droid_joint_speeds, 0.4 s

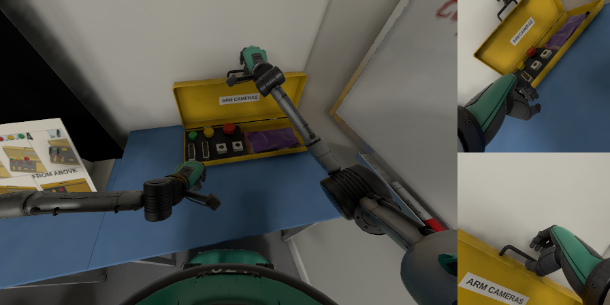R joints 51 12 -34 80 -7 -35 38, 742 -59 1055, 74 14 -66, 65 11 75, 29, tips 15 25 124, 21 69 125, 4 69 125, -12 69 122, -28 72 109. L joints 62 59 -94 141 7 -74 83, 360 95 853, 14 -3 -99, -97 19 -14, 11, tips 15 -34 124, 21 -60 126, 4 -60 125, -13 -60 122, -27 -63 109. Torso joints 267. Base. Head 0 46. Camera 123 0 1315, 62 0 -78, 0 -100 0

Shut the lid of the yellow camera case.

[0.08, -0.02, -0.03, -0.12, 0.08, -0.01, -0.05, 0.74, 0.001, 0.009, -0.001, 0.000, -0.003, 0.000, 0.000, -0.003, 0.000, 0.000, -0.005, 0.000, 0.000, -0.005, 0.000, 0.00, 0.00, 0.00, 0.00, 0.00, 0.01, 0.00, 0.88, 0.000, 0.000, 0.000, 0.000, 0.000, 0.000, 0.000, 0.000, 0.000, 0.000, 0.000, 0.000, 0.000, 0.000, 0.000, 0.000, 0.000, 0.000, 0.000, 0.00, 0.00]
